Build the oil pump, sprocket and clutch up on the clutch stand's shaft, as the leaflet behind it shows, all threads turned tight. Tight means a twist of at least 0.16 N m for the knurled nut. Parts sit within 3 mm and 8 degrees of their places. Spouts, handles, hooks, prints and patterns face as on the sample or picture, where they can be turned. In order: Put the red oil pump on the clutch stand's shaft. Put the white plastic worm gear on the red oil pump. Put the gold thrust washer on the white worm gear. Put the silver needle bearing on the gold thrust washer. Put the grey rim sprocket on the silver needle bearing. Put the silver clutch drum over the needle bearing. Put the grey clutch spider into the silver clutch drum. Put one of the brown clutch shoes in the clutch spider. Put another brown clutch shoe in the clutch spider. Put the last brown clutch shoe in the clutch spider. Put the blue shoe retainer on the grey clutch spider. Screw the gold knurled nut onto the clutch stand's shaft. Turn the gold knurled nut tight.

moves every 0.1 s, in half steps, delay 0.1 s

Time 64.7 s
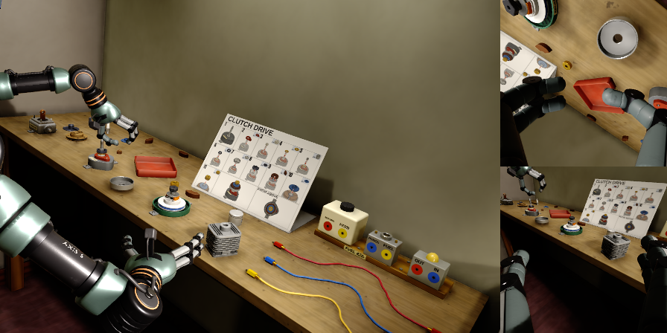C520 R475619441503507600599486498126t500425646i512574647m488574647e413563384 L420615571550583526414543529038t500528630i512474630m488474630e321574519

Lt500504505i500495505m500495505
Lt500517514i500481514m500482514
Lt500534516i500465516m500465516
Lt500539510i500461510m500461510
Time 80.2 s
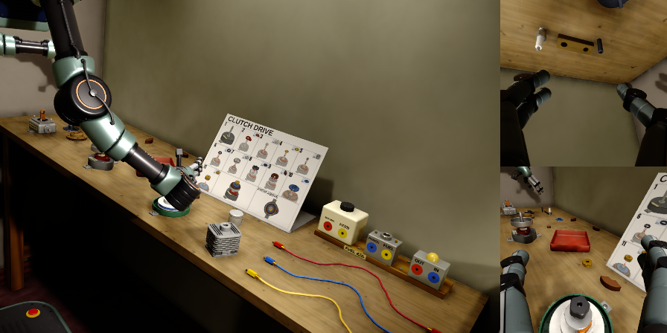C520 R464619551478507597596486523126t500425646i512574647m488574647e418563481 L346614706520581555409494541078t500549646i512453647m488453647e270560628

L475520493471500511500t500488500i500511500m500511500
L463532491464500513500t500488500i500512500m500512500
L455540489464498511500t500490500i500512500m500512500
L450550485464498513500t500489500i500512500m500512500
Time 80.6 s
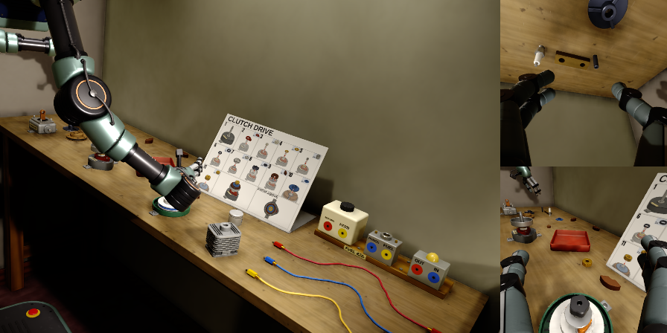C520 R464619551478507597596486523126t500425646i512574647m488574647e418563481 L341620704513592537409496542059t500538646i512463647m488462647e271557634

L453556484464500513500t500488500i500512500m500512500
L460564486464500513500t500488500i500511500m500512500
L471564492466500512500t500497499i500503499m500503499
L482560496473500510500t500497500i500503500m500503500
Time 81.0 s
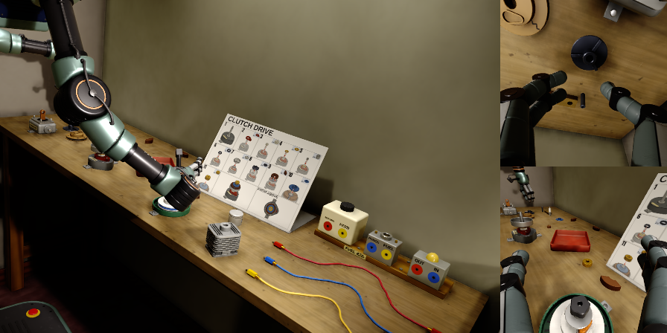C520 R463619551478507597596486523126t500425646i512574647m488574647e418563481 L331633701504599512409499542033t500526646i512476647m488475647e278559637

L492550497481500506500t500497499i500503499m500502499
L497528497490500503500t500492498i500506499m500506499
Lt500499500i500501500m500501500
L496498499t500496499i500503499m500503499
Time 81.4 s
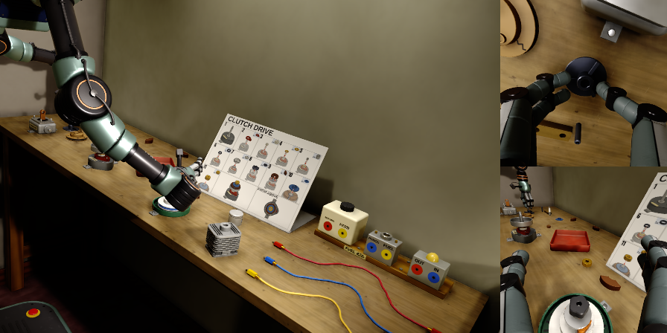C520 R464619551478507597596486523126t500425646i512574647m488574647e418563481 L330642700501600500409501542025t500521644i512479646m488479646e284561638

Lt500502501i500499501m500499501
hold
L500504506
L499512510
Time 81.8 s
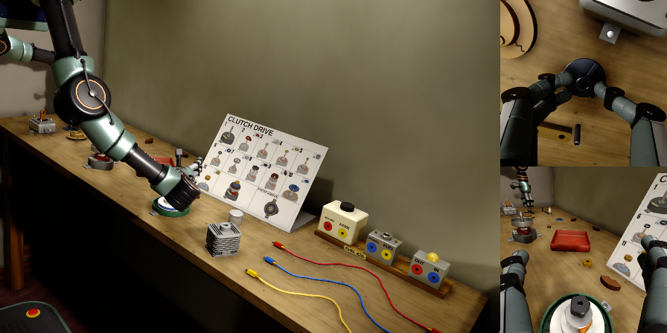C520 R464619551478507597596486523126t500425646i512574647m488574647e418563481 L330642700501600500409500542026t500522645i512479647m488478647e285561638

L497518508
L497520503
L497518501
L498516499
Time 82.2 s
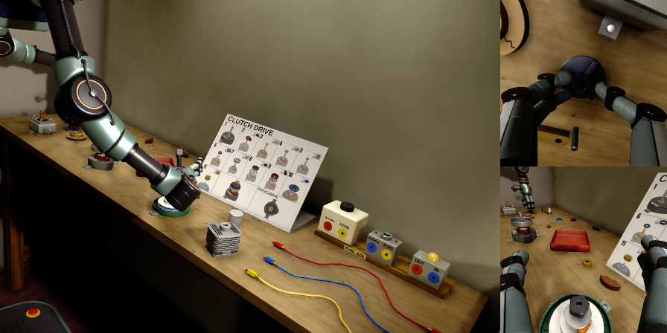C520 R464619551478507597596486523126t500425646i512574647m488574647e418563481 L330646702501600500409500542027t500522645i512478647m488478647e288562639

hold
hold
hold
hold
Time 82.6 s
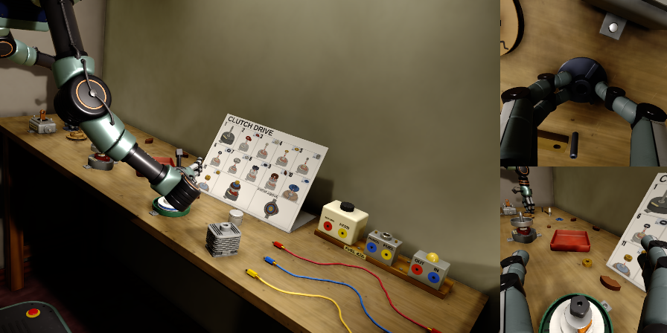C520 R464619551478507597596486523126t500425646i512574647m488574647e418563481 L330647702501600500409500542027t500522645i512478647m488478647e289562639

Lt500497500i500505500m500504500
Lt500496500m500505500
Lt500496500i500506500m500505500
Lt500496501i500506500m500505500
Lt500496501i500506500m500505500
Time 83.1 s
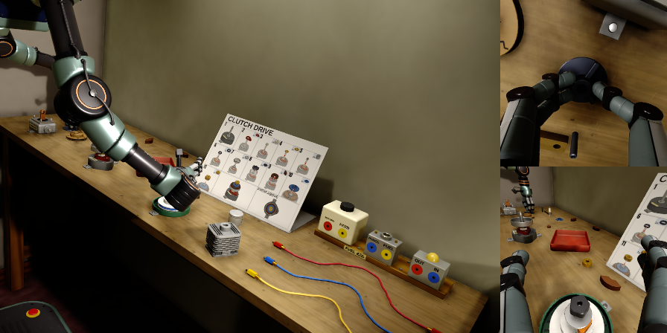C520 R464619551478507597596486523126t500425646i512574647m488574647e418563481 L330647702501600500409500542018t500519645i512484647m488482647e289562639

Lt500501500i500503500m500501500
Lt500497498i500503499m500503499
Lt500493497i500504498m500505498
hold
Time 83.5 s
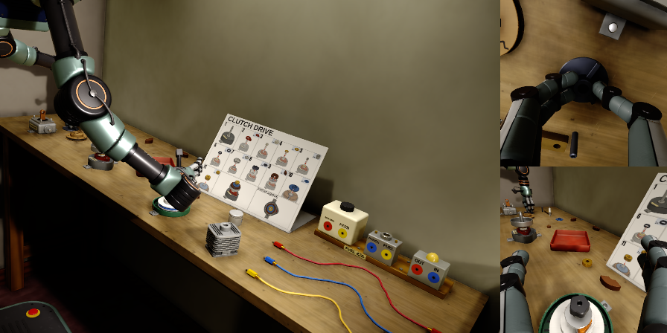C520 R464619551478507597596486523126t500425646i512574647m488574647e418563481 L329647702501600500409500542016t500518645i512486647m488484647e289562639

L498492499t500493498i500504498
L499480497m500505498
L499460497i500505498
L498444493502502501500
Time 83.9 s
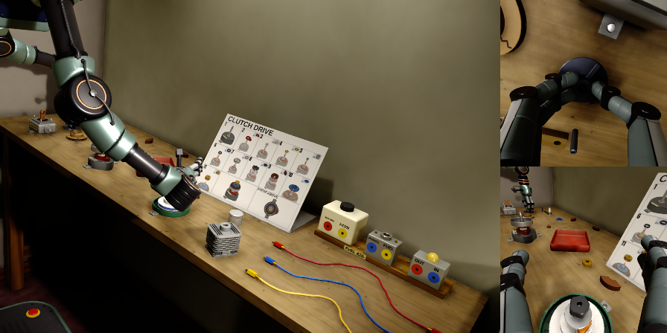C520 R464619551478507597596486523126t500425646i512574647m488574647e418563481 L329644702501600500409500542015t500517645i512486647m488484647e286561639

L498432482507512498500
L497432465512524496500t500492497m500506498
L497440448516532495500t500491497i500506498m500507498
L496450437519534494500
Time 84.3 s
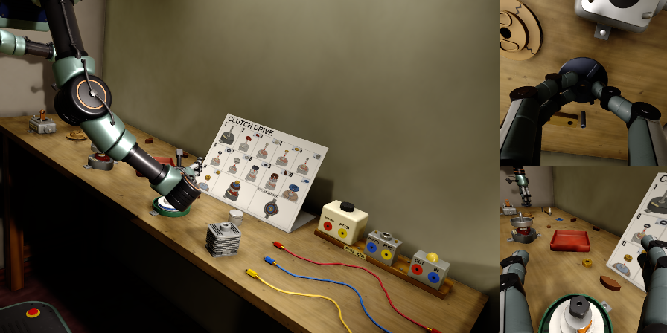C520 R464619551478507597596486523126t500425646i512574647m488574647e418563481 L329630696503600509417498555015t500517645i512486647m488484647e272556636

L499460430520534496500
L500468428520534496500i500507498
L499474423520534498500
L499478423520534498500
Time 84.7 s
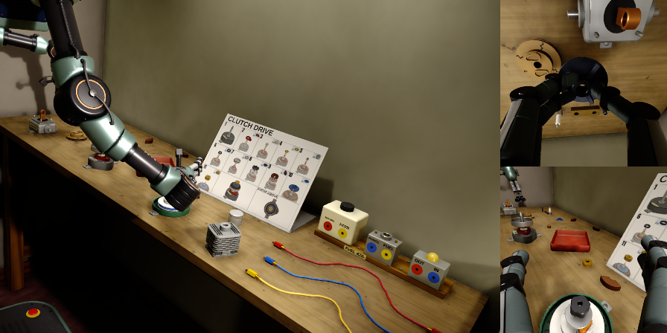C520 R464619551478507597596486523126t500425646i512574647m488574647e418563481 L329623681509597522433489573015t500517645i512486647m488484647e257549630

L499480423521532501500
L497480423523532502500
L498480421523532502500
L498480421522532503500
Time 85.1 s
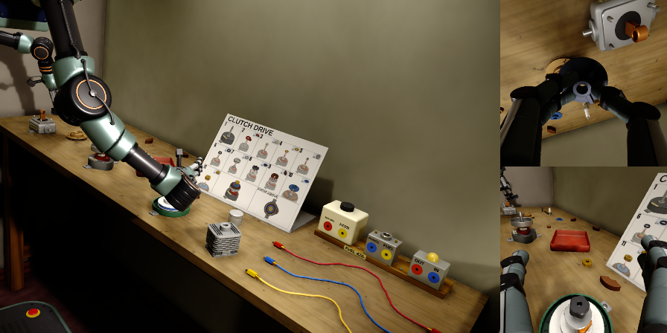C520 R464619551478507597596486523126t500425646i512574647m488574647e418563481 L329620665515593535452476584015t500517645i512486647m488484647e249547616

L497480423524530504500
L497480429523530506500
L496484437521524505500
L498486451513516505500
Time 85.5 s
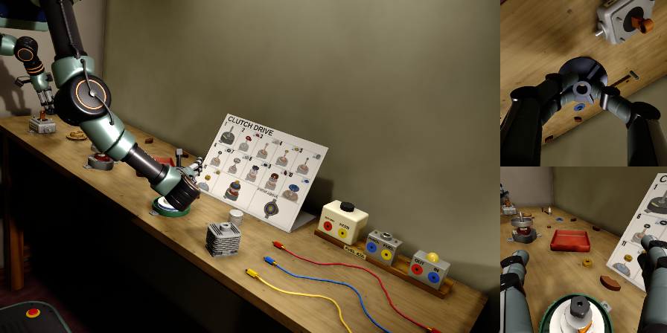C520 R464619551478507597596486523126t500425646i512574647m488574647e418563481 L329616651520587546471460587015t500517645i512486647m488484647e248548589

L498492470508508503500
hold
hold
hold
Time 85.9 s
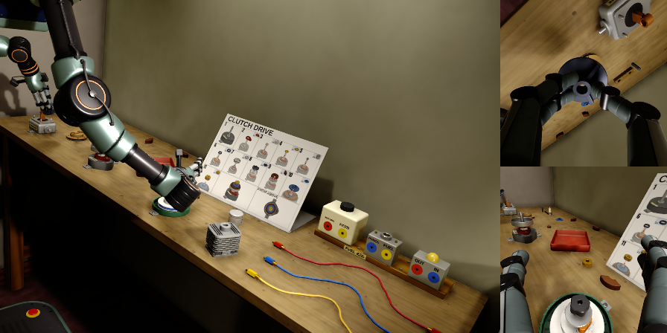C520 R464619551478507597596486523126t500425646i512574647m488574647e418563481 L329615647520585548475457587015t500517645i512486647m488484647e250548580

hold
hold
hold
L500500500
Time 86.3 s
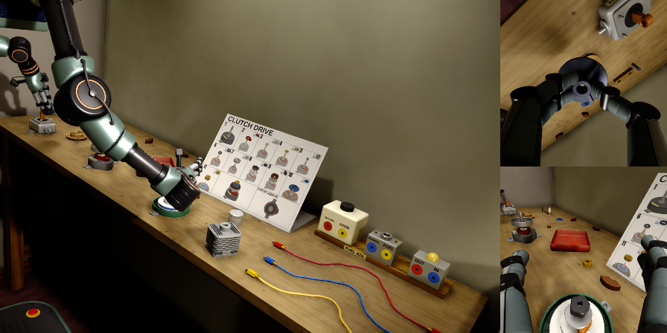C520 R464619551478507597596486523126t500425646i512574647m488574647e418563481 L329615647520585548475457587015t500517645i512486647m488484647e250548580

hold
hold
hold
B501498496
B505492484
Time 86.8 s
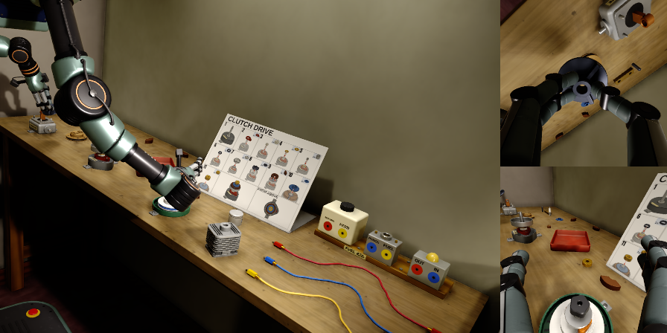C520 R464619551478507597596486523126t500425646i512574647m488574647e418563481 L329615647520585548475457587015t500517645i512486647m488484647e250548581

B511483467
B516474452
B520467439
B522464433
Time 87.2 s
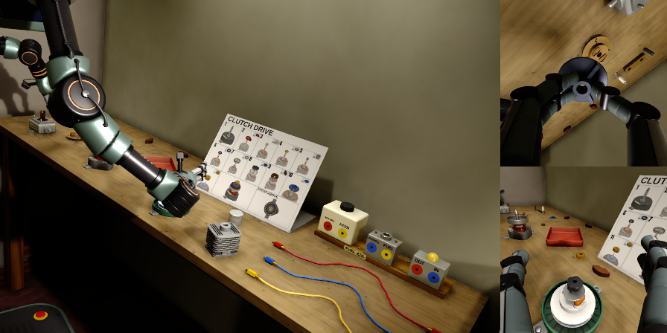C520 R471618535489507599598485512126t500425646i512574647m488574647e420563467 L348615645526585545484458589015t500517645i512486647m488484647e266548587

B523463430
B521466434
B517471443
B513477456
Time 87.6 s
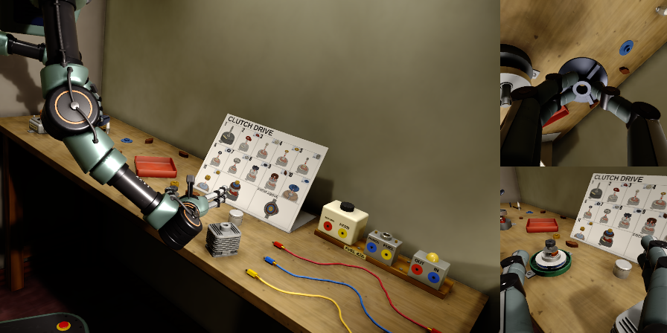C520 R486620501508507599599486493126t500425646i512574647m488574647e420563447 L387615634534585540502457590015t500517645i512486647m488484647e293548594

B509485471
hold
hold
hold
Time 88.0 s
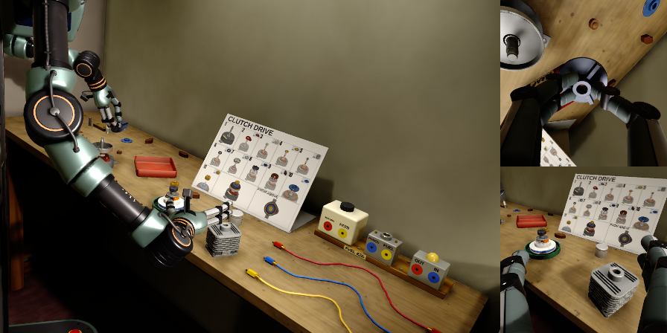C520 R488619489515507599598486486126t500425646i512574647m488574647e419563441 L398615628536585537508457590015t500517645i512486647m488484647e300548596

hold
hold
hold
hold
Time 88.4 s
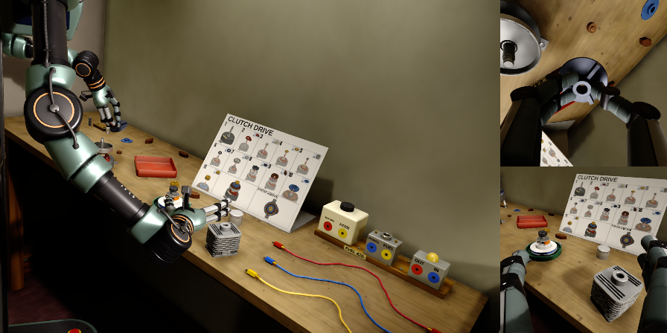C520 R487619490515507599598486486126t500425646i512574647m488574647e419563441 L397615629537585537508457590015t500517645i512486647m488484647e299548595

hold
hold
hold
L496500494490500509500
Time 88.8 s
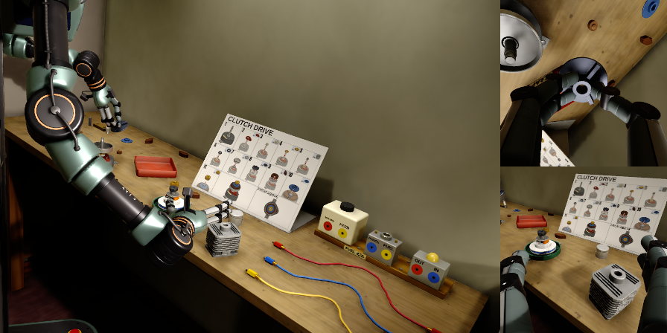C520 R488619490515507599598486486126t500425646i512574647m488574647e419563441 L398615629537585537508457590015t500517645i512486647m488484647e300548595

L494500487481500519500
L492502480477502524500
L488504475474502525500
L485506469474500525500
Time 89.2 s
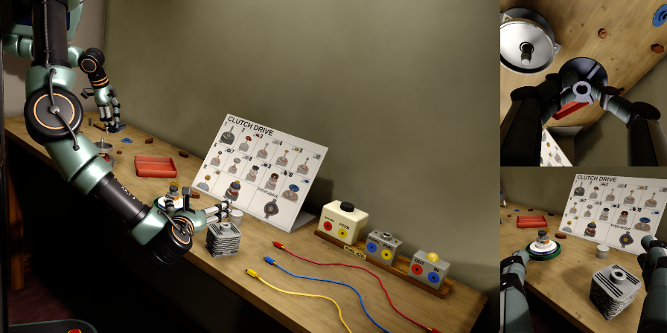C520 R488619490515507599598486486126t500425646i512574647m488574647e419563441 L396616625525594525513471595015t500517645i512486647m488484647e304551603

L484506467474500525500
L483508464474500525500
L484508467477502524500
L484508467481502517500
